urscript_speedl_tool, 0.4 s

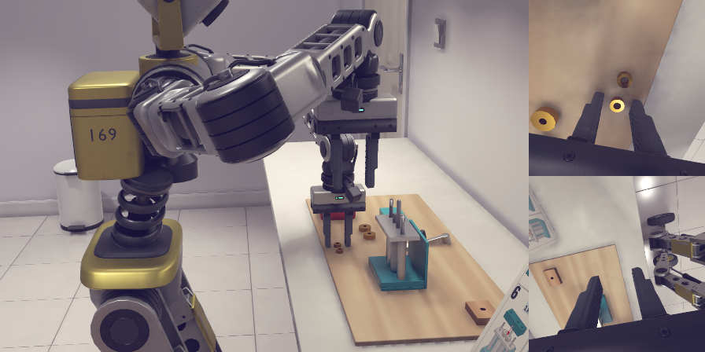R 121 289 924, 0 100 0, -100 0 -5, 36. L 143 558 1339, 0 100 0, -100 0 -6, 32. Base. Camera 581, -1 29 96, 100 3 0

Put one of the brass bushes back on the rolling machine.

speedl(in_tool([0.000, 0.000, 0.000, 0.00, 0.00, 0.00]), a=5) # right
rq_move(171) # right
speedl(in_tool([0.000, 0.000, 0.002, -0.02, 0.00, 0.00]), a=5) # left
rq_move(255) # left
set_base([0.000, 0.000, 0.000])
